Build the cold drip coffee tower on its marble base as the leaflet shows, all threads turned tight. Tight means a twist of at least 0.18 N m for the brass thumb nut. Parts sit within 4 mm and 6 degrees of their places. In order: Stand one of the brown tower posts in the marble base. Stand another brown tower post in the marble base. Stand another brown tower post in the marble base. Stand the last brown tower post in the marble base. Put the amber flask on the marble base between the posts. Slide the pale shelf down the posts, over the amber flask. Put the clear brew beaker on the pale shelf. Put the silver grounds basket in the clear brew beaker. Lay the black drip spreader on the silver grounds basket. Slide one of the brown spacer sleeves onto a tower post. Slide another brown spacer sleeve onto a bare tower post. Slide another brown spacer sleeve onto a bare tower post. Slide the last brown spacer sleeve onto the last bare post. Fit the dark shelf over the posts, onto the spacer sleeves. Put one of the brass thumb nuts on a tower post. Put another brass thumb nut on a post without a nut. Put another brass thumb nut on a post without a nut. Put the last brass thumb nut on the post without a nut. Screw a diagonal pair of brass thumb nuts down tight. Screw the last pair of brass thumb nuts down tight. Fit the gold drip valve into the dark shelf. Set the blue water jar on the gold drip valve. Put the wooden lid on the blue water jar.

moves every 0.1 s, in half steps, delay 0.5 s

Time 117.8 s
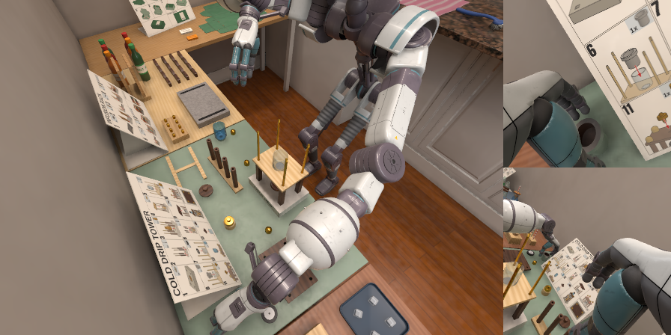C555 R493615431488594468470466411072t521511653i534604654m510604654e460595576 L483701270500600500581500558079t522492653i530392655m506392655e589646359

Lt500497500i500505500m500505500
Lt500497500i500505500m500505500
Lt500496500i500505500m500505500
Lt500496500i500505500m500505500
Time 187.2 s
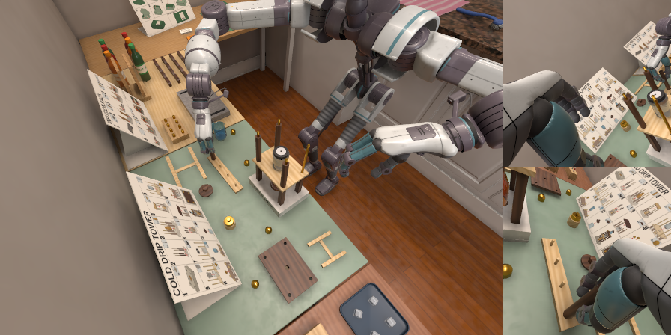C555 R451690418500600500493500400013t521539654i534573655m509570655e456624558 L562616335466594499594534501069t521487653i529398655m505397655e706610367

Rt501509498
hold
hold
R502462499
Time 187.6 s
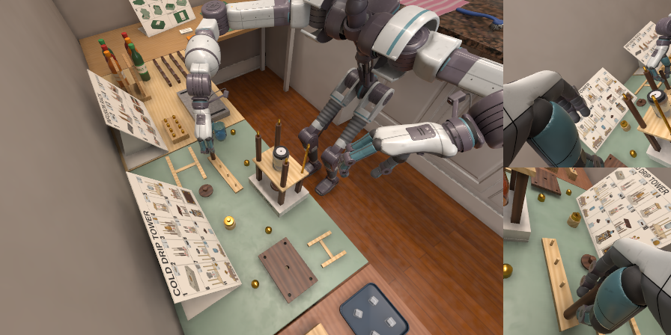C555 R451690418500600500493500400010t521540653i534572655m509570654e456624558 L562616335466594499594534501069t521487653i529398655m505397655e706610367

R508422498i499493498
R531398490t501510498e498454494
R554406485m500496499e498452488
R571406478t502512497i498493498m500496498e499452477
R574408477e500452479
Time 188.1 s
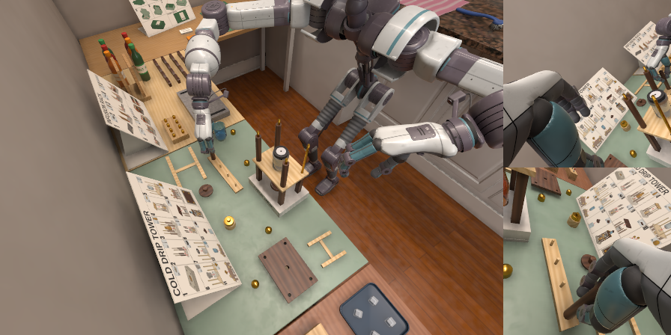C555 R451690418500600500493500400010t521541653i534572655m509570654e456624558 L562616335466594499594534501069t521487653i529398655m505397655e706610367

R574408477e501452470
R575410478i498492497e502450468
R576406474e504448465
R577412471e504450459
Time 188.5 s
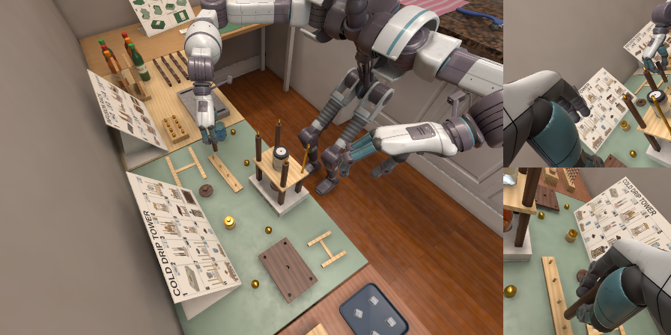C555 R458671416500600500493500400009t521541653i535571655m509570654e456616557 L562616335466594499594534501069t521487653i529398655m505397655e706610367

R579418465e508448451
R581428458
R583434451
R586440446
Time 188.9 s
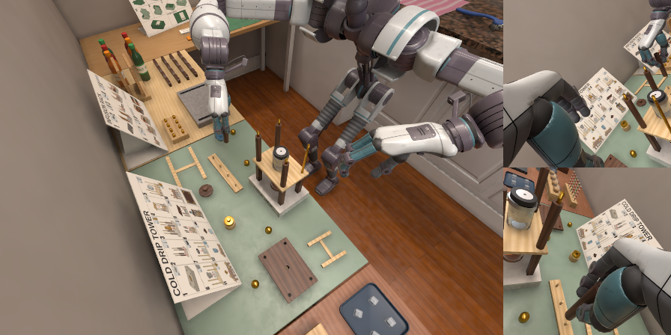C555 R474652412499600500493500400009t522541653i534571655m509569654e456607552 L562616335466594499594534501069t521487653i529398655m505397655e706610367

R588446441e521452420
R589450436e525452419
R590450434e531452413
R591452436e534460414
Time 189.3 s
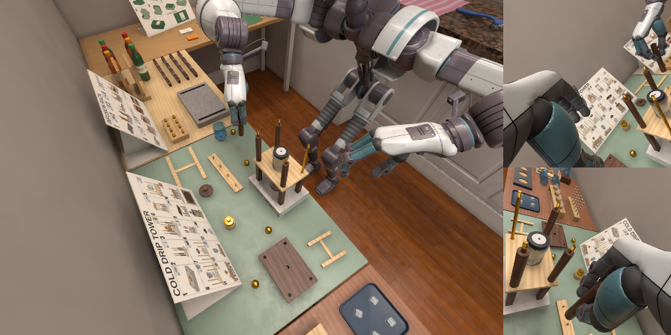C555 R490637405500600500493500400009t522541653i534571655m509569654e458597542 L562616335466594499594534501069t521487653i529398655m505397655e706610367

R591450436e540456414
R589452436e546456412
R589450436e549458415
R587454437e551460421
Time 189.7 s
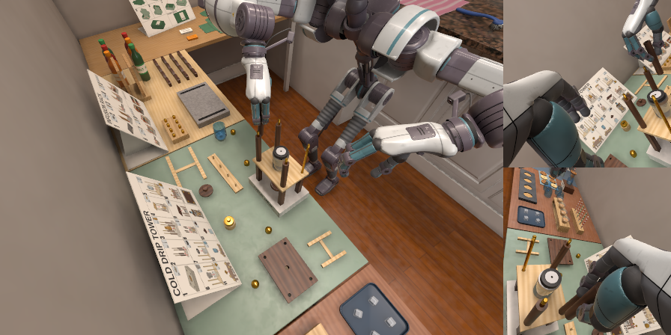C555 R507626393500600500493500400009t522541653i534571655m509569654e462587526 L562616335466594499594534501069t521487653i529398655m505397655e706610367

R574474447
R555494462
R529504480
hold
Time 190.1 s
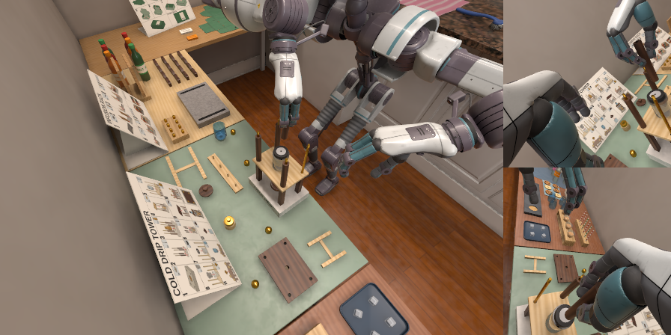C555 R526616380500600501493501400009t522541653i534571655m509569654e470579508 L562616335466594499594534501069t521487653i529398655m505397655e706610367

hold
R498500501
hold
R500504500499500496500t500512496m500497499
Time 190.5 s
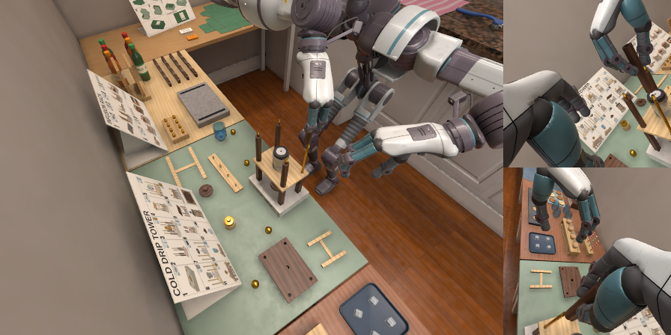C555 R540612371500600501493501400009t522541653i534571655m509569654e479573494 L562616335466594499594534501069t521487653i529398655m505397655e706610367

R497510505498500492500
R494516506497500490500
R493520504
R499522503
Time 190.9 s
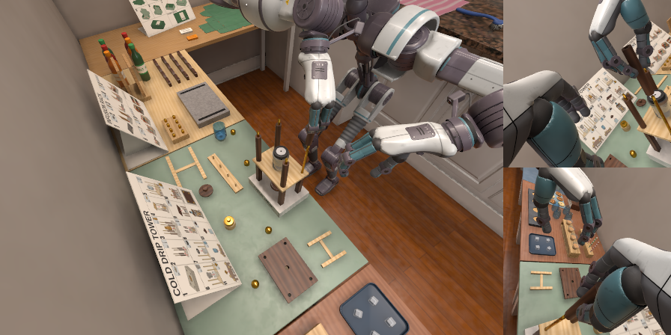C555 R540612370500600500493500400009t522541653i534571655m509569654e479573493 L562616335466594499594534501069t521487653i529398655m505397655e706610367

R502524499
R502518499
R500510500
hold
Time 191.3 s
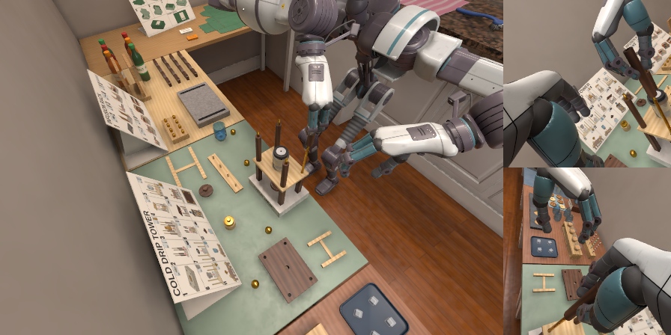C555 R539614371505600499493499400009t521541653i534571655m509570654e477576495 L562616335466594499594534501069t521487653i529398655m505397655e707610367

hold
hold
R499498498e504488501
R499488498e506484500
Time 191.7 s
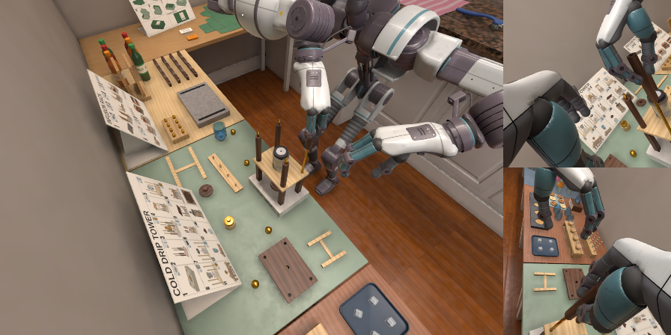C555 R540617371505600498493499400008t521541653i534571655m509569654e476578495 L562616335466594499594534501069t521487653i529398655m505397655e707610367

R501480497501500502500
R502476499
R500482500
hold
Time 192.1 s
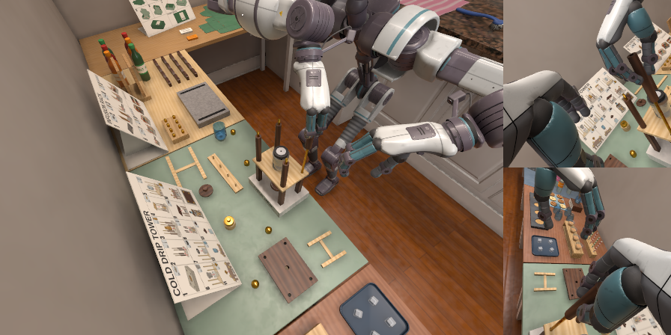C555 R539617371505600498493499400008t521541653i534571655m509569654e476579495 L562616335466594499594534501069t521487653i529398655m505397655e707610367

hold
hold
hold
hold
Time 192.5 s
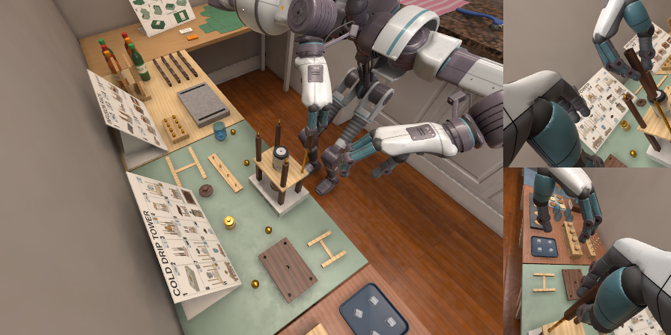C555 R540614371504600499493499400009t521541653i534571655m509570654e477576495 L562616335466594499594534501069t521487653i529398655m505397655e707610367

R502502499
hold
hold
hold
R501500502499500503500
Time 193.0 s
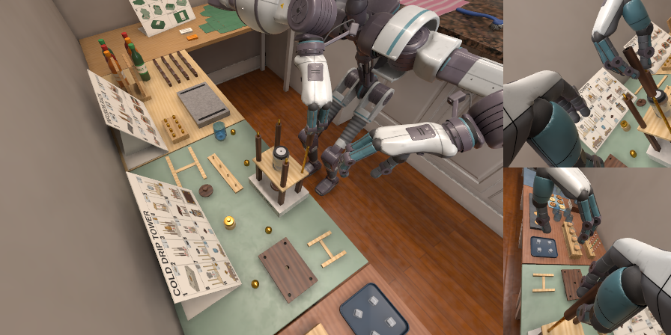C555 R539613371504600499493499400009t521541653i534571655m509570654e477575495 L562616335466594499594534501069t521487653i529398655m505397655e707610367

R503502501495500504500
R503508501
R501518502
R498522501
R499522498
